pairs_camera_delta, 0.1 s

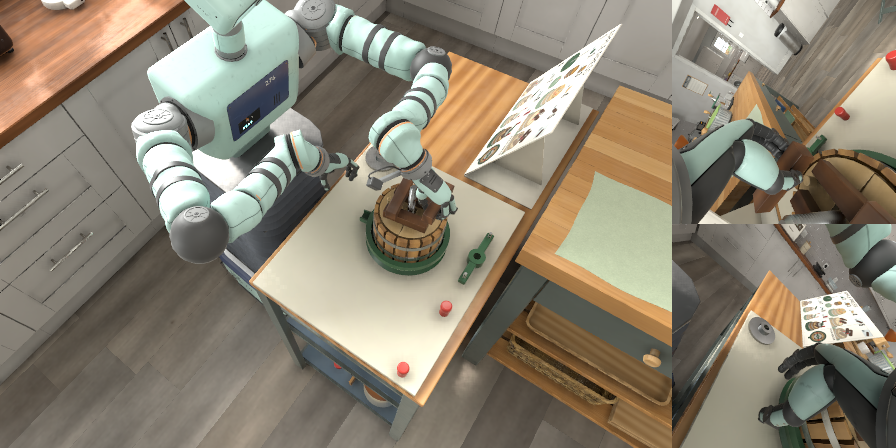R 6 -103 1103, 9 55 83, 86 -47 22, 49, tips 12 9 105, 20 70 105, 5 70 106. L 200 -30 943, 12 41 90, -83 -45 32, 20, tips 13 -24 105, 20 -56 105, 5 -56 105. Base. Camera 1016, -6 -51 -86

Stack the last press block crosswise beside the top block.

R: position x=+1 y=+0 z=+0 rotation rx=+0.0 ry=+0.0 rz=+0.1 grip=+1 thumb thumb_x=+0 thumb_y=+0 thumb_z=+0 index index_x=+0 index_y=+0 index_z=+0 middle middle_x=+0 middle_y=+0 middle_z=+0 | L: position x=-16 y=+0 z=+0 rotation rx=-0.8 ry=-2.5 rz=-4.0 grip=-15 thumb thumb_x=+1 thumb_y=-11 thumb_z=-3 index index_x=-1 index_y=+5 index_z=-1 middle middle_x=+0 middle_y=+5 middle_z=-2 | base forward=+0 left=+0 turn_left=+0.0
